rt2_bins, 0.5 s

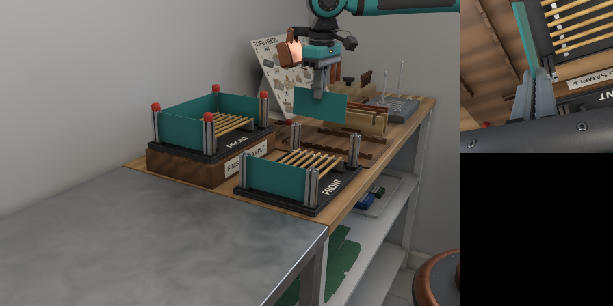R 483 393 186, 0 0 -100, -8 100 0, 2. Base. Camera -117 1295 439, 67 -65 -36, -70 -71 -1

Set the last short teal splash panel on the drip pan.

0 119 130 122 128 128 138 255 128 128 128
